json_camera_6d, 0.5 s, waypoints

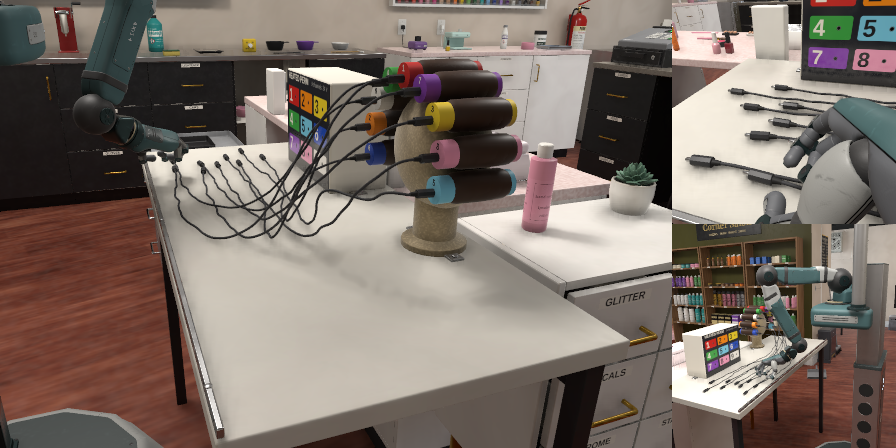R -393 -144 1281, -20 45 87, 95 -14 28, 16, tips 17 24 106, 17 67 108, 6 44 74. Camera 370, 2 -93 -36
{"arm": {"position": [-0.393, -0.144, 1.281], "rotation": [-0.245, -0.885, 0.396, 0.950, -0.136, 0.282], "gripper": 0.016, "thumb": [0.017, 0.024, 0.106], "index": [0.017, 0.067, 0.108], "middle": [0.006, 0.044, 0.074]}}

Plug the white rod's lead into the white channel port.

{"arm": {"position": [-0.394, -0.137, 1.284], "rotation": [-0.246, -0.884, 0.397, 0.948, -0.136, 0.286], "gripper": 0.013, "thumb": [0.017, 0.026, 0.106], "index": [0.018, 0.066, 0.107], "middle": [0.006, 0.044, 0.074]}}
